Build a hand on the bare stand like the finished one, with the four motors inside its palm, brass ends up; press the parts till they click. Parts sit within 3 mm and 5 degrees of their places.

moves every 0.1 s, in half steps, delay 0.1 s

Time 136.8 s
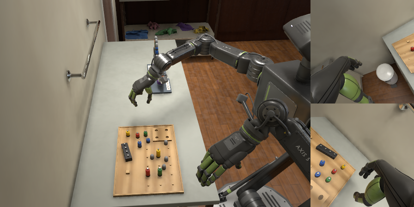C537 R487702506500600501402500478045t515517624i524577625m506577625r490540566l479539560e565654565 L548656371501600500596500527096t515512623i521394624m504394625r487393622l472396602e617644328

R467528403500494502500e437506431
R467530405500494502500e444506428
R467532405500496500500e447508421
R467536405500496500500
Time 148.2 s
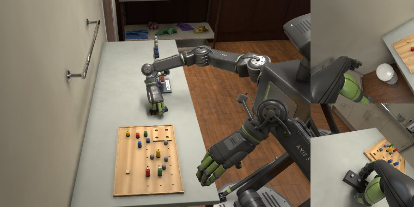C537 R508736538502600500534499406044t515517624i524576625m506576625r490540565l478540559e566669564 L548656371501600500596500527096t515512623i521394624m504394625r487393622l472396602e617644328

R502470500500504500500
R504468499500514500500
R503472497500524500500
R502478500500532500500e527478524
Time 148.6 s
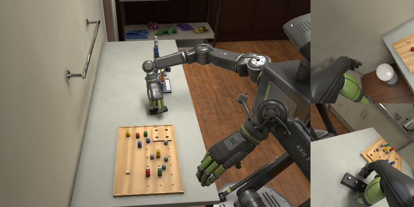C537 R508731538502600500527499404044t515517624i524576625m506576625r490540566l479539560e567667566 L548656371501600500596499527096t515512623i521394624m504394625r487393622l472396602e617644328

R502482500500536500500e531480525
R502484500500538500500
R504486499500538502500
R504490499500538502500
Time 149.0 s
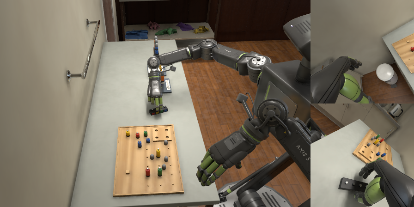C537 R508728538502600499501499400044t515517624i524576625m506576625r490540566l479539560e574663571 L548656371500600500596500527096t515512623i521394624m504394625r487393622l472396602e617644328

R502490500498538500500
R502490500498538500500
R502490500500538502500
R502490500500538502500
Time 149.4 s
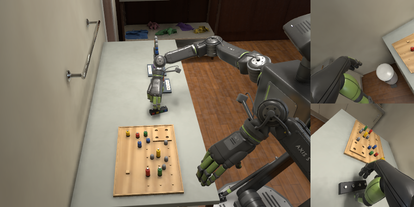C537 R508726538501600499469499405044t515517624i524576625m506576625r490540566l479539560e582660577 L548656371501600500596499527096t515512623i521394624m504394625r487393622l472396602e617644328

R501490498500538500500
R504492499500536500500
R504492499500536500500
R502492500500538500500
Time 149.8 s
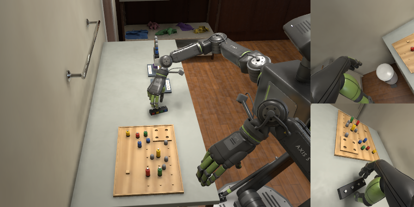C537 R508725538501600499447500415044t515517624i524576625m506576625r490540566l479539560e587658579 L548656371501600500596499527096t515512623i521394624m504394625r487393622l472396602e617644328

R501494498500538500500
R501494498500538502500
R502494500500538502500
R504492499500538500500
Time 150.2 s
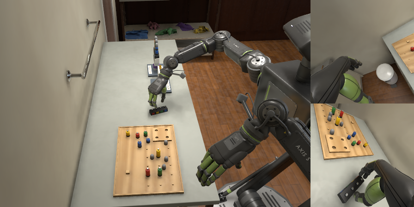C537 R508724538500600499426500433044t515517624i524576625m506576625r490540566l479539560e592656581 L548656371501600500596499527096t515512623i521394624m504394625r487393622l472396602e617644328

R504492499500538500500
R501494498500538500500
R501494498498538500500t500499500i500501500m500501500
R502496500500538500500
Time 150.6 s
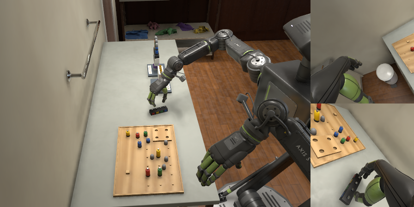C537 R508723538500600499410500456044t515517624i524576625m506576625r490540566l479539560e595655582 L548656371501600500596500527096t515512623i521394624m504394625r487393622l472396602e617644328

R502496500500538500500
R501494498500538500500
R502494500500538500500
R502496500500540500500
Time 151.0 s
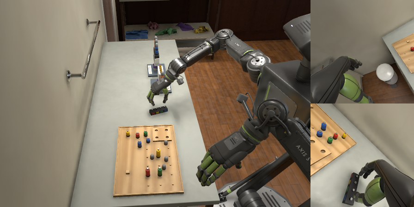C537 R508723538500600499401500483045t515517624i524577625m506577625r490540566l479539560e595654582 L548656371501600500596500527096t515512623i521394624m504394625r487393622l472396602e617644328

R502496500500540500500
R501496498500538500500
R501496498500538500500
R501496498500538500500
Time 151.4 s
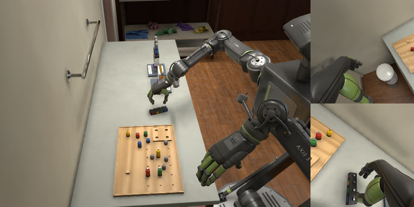C537 R508722538500600499401500512045t515517624i524577625m506577625r490540566l479539560e593655581 L548656371500600500596500527096t515512623i521394624m504394625r487393622l472396602e617644328

R502496500500538500500
R502498500500538500500
R502498500500538500500
R501498498500538500500
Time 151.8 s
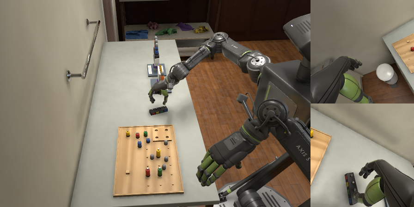C537 R508722538499600500408499539045t515517624i524577625m506577625r490540566l479539560e589658579 L548656371500600500596500527096t515512623i521394624m504394625r487393622l472396602e617644328

R501496498500538500500
R500496500500538500500e467506486
R502498500500536498500
R502498500500536498500
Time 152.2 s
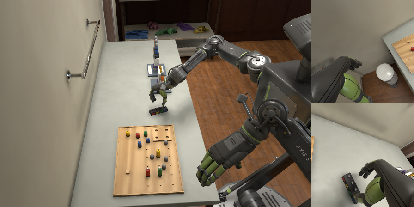C537 R508722538499600499425500566045t515517624i524577625m506577625r490540566l479539560e581660576 L548656371501600500596500527096t515512623i521394624m504394625r487393622l472396602e617644328

R502500500502538500500
R502500500502538500500
R504500499500538500500
R502500500500536500500
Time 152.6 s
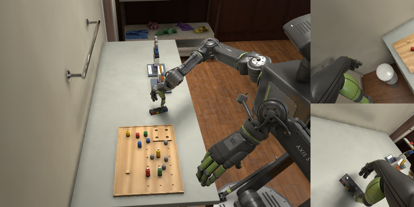C537 R508722538500600500443500582045t515517624i524577625m506577625r490540566l479539560e576662573 L548656371501600500596500527096t515512623i521394624m504394625r487393622l472396602e617644328

R502502500500532500500
R502510500500524500500
R502518500500516500500
hold
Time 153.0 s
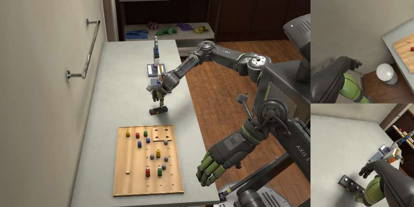C537 R508724538500600500462500593045t515517624i524577625m506577625r490540566l479539560e571664569 L548656371501600500596500527096t515512623i521394624m504394625r487393622l472396602e617644328

R502504500
R502498500
hold
R502498500
R502510501
